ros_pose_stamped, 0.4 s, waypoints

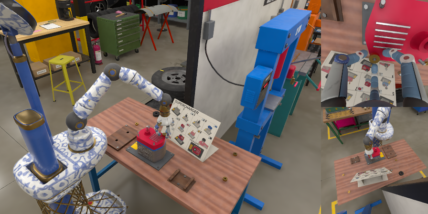R 436 -328 177, 0 0 -100, 40 92 0, 41, tips 0 -27 147, 26 15 147, -24 14 147. Base. Camera -464 -991 1124, 66 51 -55, 61 -79 0
pose: {position: {x: 0.4357, y: -0.3280, z: 0.1768}, orientation: {x: 0.204, y: 0.979, z: 0.000, w: 0.001}}
gripper: {position: 0.0407}
thumb: {thumb_x: 0.0000, thumb_y: -0.0273, thumb_z: 0.1470}
index: {index_x: 0.0259, index_y: 0.0155, index_z: 0.1470}
middle: {middle_x: -0.0237, middle_y: 0.0140, middle_z: 0.1467}
base: {forward: 0.0000, left: 0.0000, turn_left: 0.000}

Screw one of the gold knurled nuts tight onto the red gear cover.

pose: {position: {x: 0.4357, y: -0.3281, z: 0.1776}, orientation: {x: 0.200, y: 0.980, z: -0.002, w: -0.002}}
gripper: {position: 0.0080}
thumb: {thumb_x: 0.0000, thumb_y: -0.0137, thumb_z: 0.1450}
index: {index_x: 0.0091, index_y: 0.0053, index_z: 0.1441}
middle: {middle_x: -0.0112, middle_y: 0.0061, middle_z: 0.1441}
base: {forward: -0.0001, left: 0.0006, turn_left: 0.000}
